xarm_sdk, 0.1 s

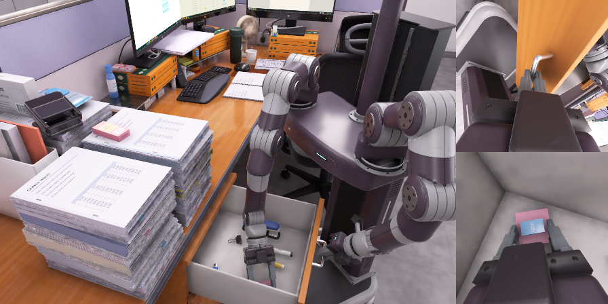R 345 125 28, 17 66 -73, 97 -26 0, 60. L 150 165 126, 20 -57 -79, 59 -58 57, 10. Camera 721 677 1008, -34 -75 -57, -91 42 0
right.set_servo_cartesian([344.9, 124.9, 28.2, 180.0, -42.7, 75.1])
right.set_gripper_position(542)
left.set_servo_cartesian([149.8, 164.8, 125.7, 144.6, 12.8, 36.5])
left.set_gripper_position(88)

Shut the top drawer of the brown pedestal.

right.set_servo_cartesian([342.9, 120.0, 36.3, 180.0, -42.6, 75.0])
right.set_gripper_position(541)
left.set_servo_cartesian([147.9, 161.2, 126.8, 144.4, 13.2, 36.0])
left.set_gripper_position(0)
